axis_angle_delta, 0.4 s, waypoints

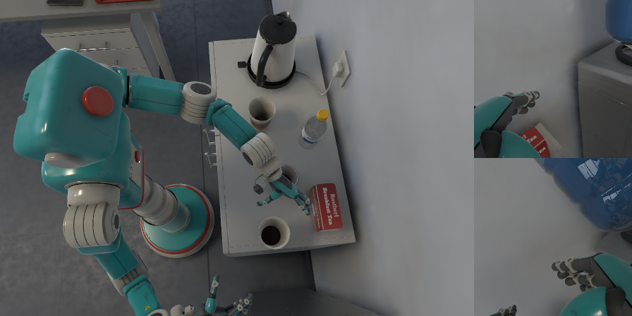R 295 -294 354, 59 80 11, 81 -58 -10, 63, tips 10 -8 81, 14 69 82, 3 70 83, -8 70 80, -19 69 68. L 423 -143 285, -17 -65 -74, -97 26 0, 63, tips 10 25 70, 13 -89 70, 3 -88 71, -8 -88 69, -20 -83 55. Camera 307 -246 1018, 3 31 -95, 100 -9 0

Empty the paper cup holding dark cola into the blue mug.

right position: 0.0 0.0 -6.2; rotation: -0.38 -0.92 0.12 0.1
left position: 0.0 0.0 -6.2; thumb: 0.0 0.0 0.0; index: 0.0 0.0 -0.1; middle: 0.0 0.0 0.0; ring: 0.0 0.0 0.0; little: 0.0 -0.1 -0.1
